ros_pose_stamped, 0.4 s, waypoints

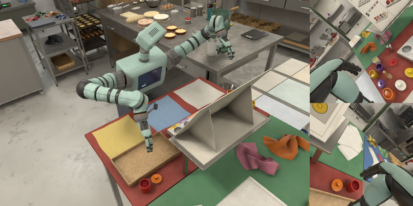R 607 -341 1034, -1 1 -100, 91 -41 -1, 71, tips 13 -1 105, 18 82 106, 3 83 105. L 416 376 1147, 0 0 -100, -100 0 0, 81, tips 13 10 103, 18 -89 104, 3 -90 105. Base. Camera 1230 -691 1828, -66 43 -62, 59 80 -7
right_pose: {position: {x: 0.6073, y: -0.3407, z: 1.0335}, orientation: {x: -0.840, y: -0.542, z: 0.002, w: 0.005}}
right_gripper: {position: 0.0708}
right_thumb: {thumb_x: 0.0129, thumb_y: -0.0009, thumb_z: 0.1052}
right_index: {index_x: 0.0175, index_y: 0.0817, index_z: 0.1063}
right_middle: {middle_x: 0.0035, middle_y: 0.0833, middle_z: 0.1054}
left_pose: {position: {x: 0.4159, y: 0.3761, z: 1.1473}, orientation: {x: -0.707, y: 0.708, z: -0.001, w: 0.000}}
left_gripper: {position: 0.0806}
left_thumb: {thumb_x: 0.0127, thumb_y: 0.0104, thumb_z: 0.1033}
left_index: {index_x: 0.0178, index_y: -0.0891, index_z: 0.1042}
left_middle: {middle_x: 0.0034, middle_y: -0.0896, middle_z: 0.1052}
base: {forward: 0.0000, left: 0.0000, turn_left: 0.000}

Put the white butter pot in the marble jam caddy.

right_pose: {position: {x: 0.6411, y: -0.3920, z: 0.9990}, orientation: {x: -0.860, y: -0.511, z: 0.000, w: 0.001}}
right_gripper: {position: 0.0695}
right_thumb: {thumb_x: 0.0129, thumb_y: -0.0009, thumb_z: 0.1042}
right_index: {index_x: 0.0175, index_y: 0.0806, index_z: 0.1052}
right_middle: {middle_x: 0.0035, middle_y: 0.0793, middle_z: 0.1054}
left_pose: {position: {x: 0.4157, y: 0.3770, z: 1.1471}, orientation: {x: -0.707, y: 0.708, z: 0.000, w: 0.000}}
base: {forward: 0.0002, left: 0.0000, turn_left: 0.001}
